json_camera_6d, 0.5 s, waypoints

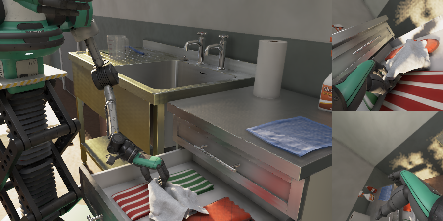R -195 -265 662, 83 -6 56, 54 40 -74, 96, tips 15 -12 123, 21 106 124, 4 106 125, -13 107 122, -28 104 102. L -20 271 1067, 37 92 15, -89 31 33, 0, tips 19 -41 124, 21 -55 123, 4 -44 115, -10 -41 109, -22 -44 101. Camera 651, 1 -94 -34
{"right": {"position": [-0.195, -0.265, 0.662], "rotation": [0.178, -0.914, -0.366, 0.536, 0.401, -0.742], "gripper": 0.096, "thumb": [0.015, -0.012, 0.123], "index": [0.021, 0.106, 0.124], "middle": [0.004, 0.106, 0.125], "ring": [-0.013, 0.107, 0.122], "little": [-0.028, 0.104, 0.102]}, "left": {"position": [-0.020, 0.271, 1.067], "rotation": [-0.261, 0.254, -0.931, -0.891, 0.308, 0.334], "gripper": 0.000, "thumb": [0.019, -0.041, 0.124], "index": [0.021, -0.055, 0.123], "middle": [0.004, -0.044, 0.115], "ring": [-0.010, -0.041, 0.109], "little": [-0.022, -0.044, 0.101]}}

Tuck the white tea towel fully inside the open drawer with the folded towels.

{"right": {"position": [-0.196, -0.265, 0.662], "rotation": [0.178, -0.914, -0.365, 0.536, 0.401, -0.743], "gripper": 0.096, "thumb": [0.015, -0.012, 0.123], "index": [0.021, 0.106, 0.124], "middle": [0.004, 0.106, 0.125], "ring": [-0.013, 0.107, 0.122], "little": [-0.028, 0.104, 0.102]}, "left": {"position": [-0.047, 0.252, 1.111], "rotation": [-0.254, 0.276, -0.927, -0.929, 0.197, 0.313], "gripper": 0.000, "thumb": [0.019, -0.047, 0.121], "index": [0.020, -0.044, 0.119], "middle": [0.005, -0.043, 0.115], "ring": [-0.010, -0.042, 0.110], "little": [-0.022, -0.045, 0.101]}}
